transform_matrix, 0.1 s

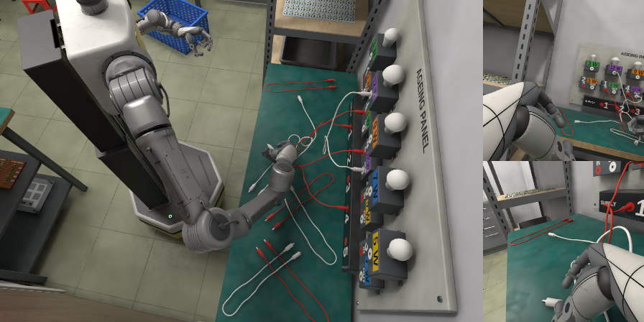R 461 -300 831, -17 65 -74, 97 26 0, 10, tips 17 32 122, 18 70 123, 6 47 80, -11 43 71. L 360 186 940, 17 -84 -52, -90 8 -42, 11, tips 17 -32 122, 18 -70 124, 7 -47 80, -11 -44 71. Base. Camera 142 -787 1868, 15 42 -90, 92 -38 -2
right matrix: -0.190 0.967 -0.170 0.461 0.717 0.255 0.648 -0.300 0.670 0.001 -0.742 0.831; gripper: 0.010; thumb: 0.017 0.032 0.122; index: 0.018 0.070 0.123; middle: 0.006 0.047 0.080; ring: -0.011 0.043 0.071
left matrix: -0.397 -0.902 0.171 0.360 -0.541 0.080 -0.837 0.186 0.741 -0.425 -0.520 0.940; gripper: 0.011; thumb: 0.017 -0.032 0.122; index: 0.018 -0.070 0.124; middle: 0.007 -0.047 0.080; ring: -0.011 -0.044 0.071
base: 0.000 0.000 0.000

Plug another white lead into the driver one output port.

right matrix: -0.214 0.957 -0.194 0.458 0.710 0.289 0.643 -0.285 0.671 0.000 -0.741 0.818; gripper: 0.011; ring: -0.011 0.043 0.070
left matrix: -0.398 -0.901 0.171 0.360 -0.540 0.079 -0.838 0.186 0.741 -0.426 -0.518 0.940; thumb: 0.016 -0.032 0.122; index: 0.018 -0.070 0.123
